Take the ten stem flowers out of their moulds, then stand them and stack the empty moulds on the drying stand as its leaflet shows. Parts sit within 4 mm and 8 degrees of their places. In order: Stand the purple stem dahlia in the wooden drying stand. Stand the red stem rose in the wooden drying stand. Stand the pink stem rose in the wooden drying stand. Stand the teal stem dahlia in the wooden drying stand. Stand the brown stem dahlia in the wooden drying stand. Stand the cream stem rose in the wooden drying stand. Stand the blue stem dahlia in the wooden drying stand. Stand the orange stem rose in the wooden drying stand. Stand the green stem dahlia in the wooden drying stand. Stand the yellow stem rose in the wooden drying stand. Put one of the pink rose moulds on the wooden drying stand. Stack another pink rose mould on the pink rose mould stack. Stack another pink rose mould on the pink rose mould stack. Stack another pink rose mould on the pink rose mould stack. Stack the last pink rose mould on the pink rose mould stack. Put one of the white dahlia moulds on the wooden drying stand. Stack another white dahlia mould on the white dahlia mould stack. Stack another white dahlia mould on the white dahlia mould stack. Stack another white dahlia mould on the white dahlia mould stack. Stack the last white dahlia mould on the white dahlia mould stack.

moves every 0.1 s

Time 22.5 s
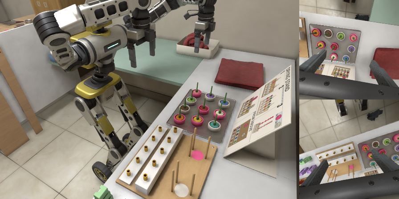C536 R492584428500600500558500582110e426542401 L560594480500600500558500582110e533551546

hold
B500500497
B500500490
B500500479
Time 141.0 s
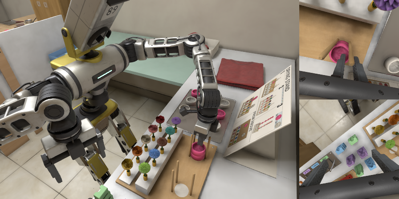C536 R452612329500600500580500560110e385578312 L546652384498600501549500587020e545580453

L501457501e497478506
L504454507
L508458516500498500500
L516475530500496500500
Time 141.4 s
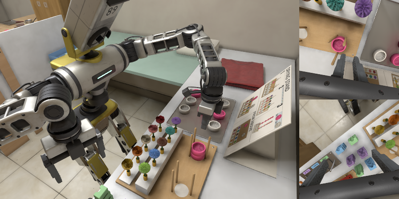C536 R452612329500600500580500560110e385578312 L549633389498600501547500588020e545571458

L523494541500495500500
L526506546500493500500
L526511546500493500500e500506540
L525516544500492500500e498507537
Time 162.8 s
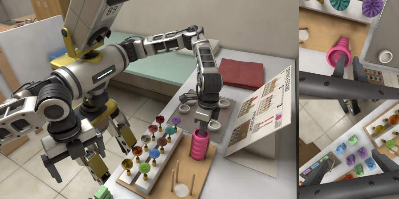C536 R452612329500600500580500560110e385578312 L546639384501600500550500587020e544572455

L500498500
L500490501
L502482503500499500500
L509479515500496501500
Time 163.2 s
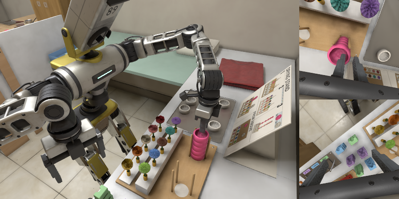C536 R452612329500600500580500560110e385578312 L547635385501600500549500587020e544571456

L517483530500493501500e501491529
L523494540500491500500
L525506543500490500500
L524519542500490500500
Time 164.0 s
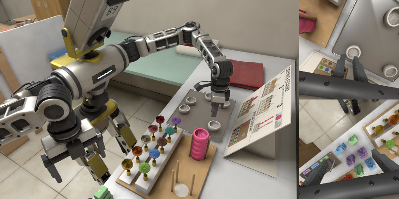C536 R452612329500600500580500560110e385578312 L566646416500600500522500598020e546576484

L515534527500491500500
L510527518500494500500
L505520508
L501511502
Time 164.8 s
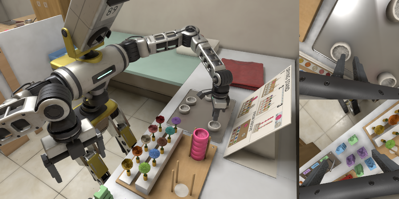C536 R452612329500600500580500560110e385578312 L571659424500600500513500599020e546582489

L500518500
L500519500
L500514500
L500507500
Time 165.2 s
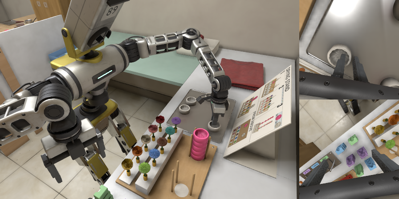C536 R452612329500600500580500560110e385578312 L571666424500600500513500599020e546585487

hold
hold
L500500500500500500487
hold
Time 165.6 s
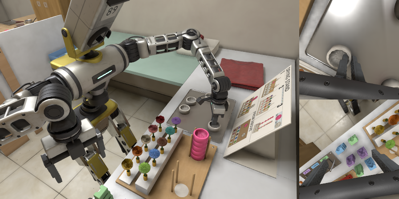C536 R452612329500600500580500560110e385578312 L571667424500600500513500599011e546585487

hold
hold
L500495500
L500486499500500500497
L498475495500500500504
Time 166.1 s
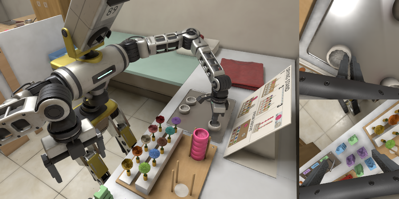C536 R452612329500600500580500560110e385578312 L571664424500600500513500599007e546584488

L494465489500502500500e499483496
L490460481500504501500
L486459475501505501500
L484460471501505500500
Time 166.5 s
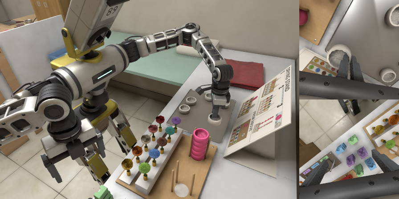C536 R452612329500600500580500560110e385578312 L567647417500600500518500598007e546577484

L483460470500505500500
L482464468500506501500
L481469464500506501500
L479478460500506501500e497485466
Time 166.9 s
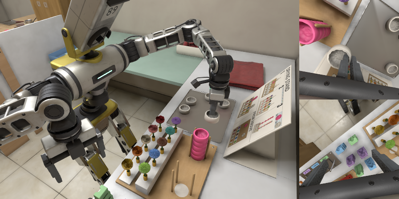C536 R452612329500600500580500560110e385578312 L558632402499600501526499597007e545570473

L477487457500506500500
L475495455500506500500
L475499454500506501500
L475501454499506501500
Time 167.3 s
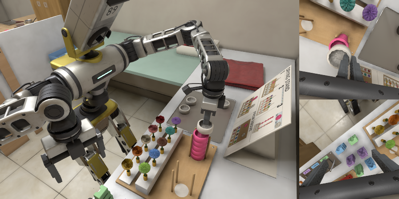C536 R452612329500600500580500560110e385578312 L547628383498600502535499594007e543568454

L475501455499505500500
L475501455500505500500
L475501454500506500500e480504456
L476501456499506500500e478505457
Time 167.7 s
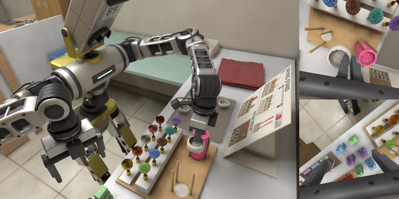C536 R452612329500600500580500560110e385578312 L537628366498600502542499591007e535569434

L478500459499505500500e475505459
L481500466500504500500
L486501475500503500500
L492500485
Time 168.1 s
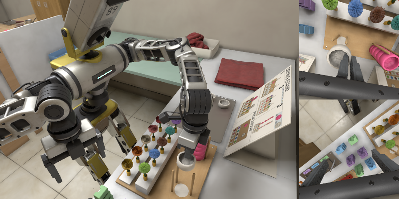C536 R452612329500600500580500560110e385578312 L526629348498600502549499587007e524572419

L498500494499501500500
L500500499
hold
hold
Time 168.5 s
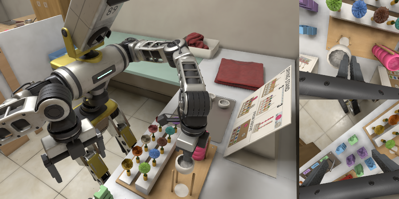C536 R452612329500600500580500560110e385578312 L526629347498600501550500587007e523573418

L500509501
L500519501
L500528501
L500533500
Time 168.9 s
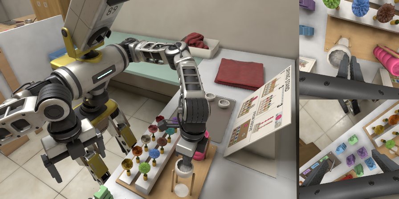C536 R452612329500600500580500560110e385578312 L526636347498600501549500587007e524576418

L500540500
L500546500
L499545500
L500540500
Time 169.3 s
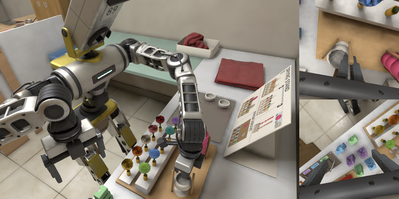C536 R452612329500600500580500560110e385578312 L525655347498600501549500587007e525586417

L500529500
L500518500500500500513
L500508500
L500502500
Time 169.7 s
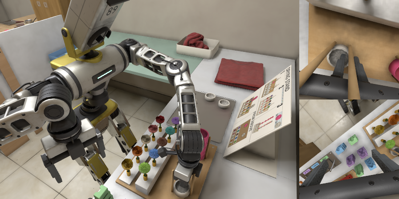C536 R452612329500600500580500560110e385578312 L525664347498600501549500587020e524592416

hold
L500499500
L500490500
L500479500
L500466500
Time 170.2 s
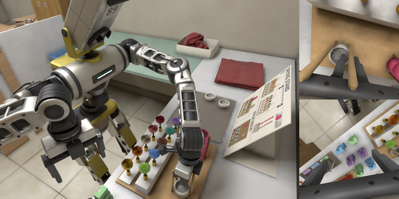C536 R452612329500600500580500560110e385578312 L525660347498600501549500587020e525589417

L500456500
L500450500
L500450504e500470506
L502460519500498500500
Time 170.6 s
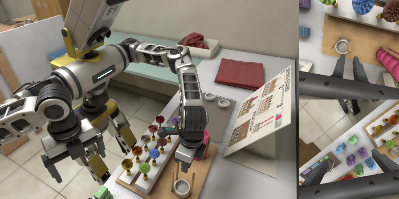C536 R452612329500600500580500560110e385578312 L525639348498600501550500587020e525577419

L504474536500496500500
L506488547500496500500
L506496552500496500500
L505500554501495500500
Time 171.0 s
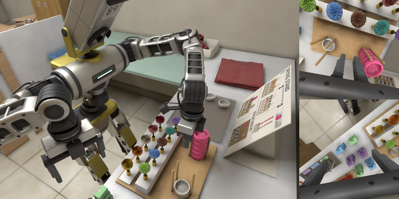C536 R452612329500600500580500560110e384578312 L528632367498600500544500590020e537569438

L506501554501495500500
L506502554500495500500e512493551
L506501554500495501500e508494552
L506500553500495501500
